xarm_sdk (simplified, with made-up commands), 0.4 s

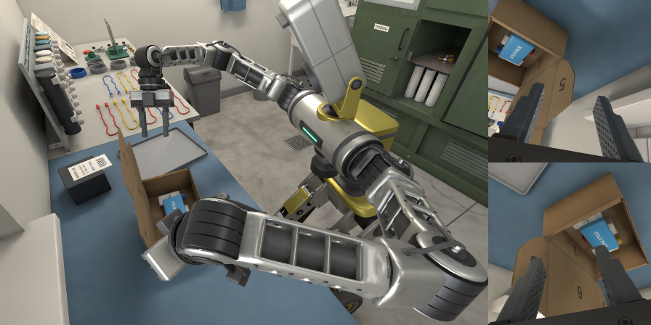R 522 -178 992, 17 45 -88, -95 30 -3, 51. L 534 237 1017, 31 -56 -77, 87 50 -1, 50. Base. Camera 495 536 1428, -25 -72 -64, -94 34 -2
right.set_servo_cartesian([522.1, -177.6, 991.9, -178.3, 28.8, -106.5])
right.set_gripper_position(390)
left.set_servo_cartesian([533.7, 236.5, 1016.8, -179.4, 39.7, 120.2])
left.set_gripper_position(388)
base.move(0.0, 0.0, 0.0)

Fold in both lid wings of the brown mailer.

right.set_servo_cartesian([583.5, -197.0, 989.2, -180.9, 40.0, -114.1])
left.set_servo_cartesian([566.8, 190.8, 988.3, -179.0, 40.0, 120.3])
base.move(-0.1, 0.0, 0.0)
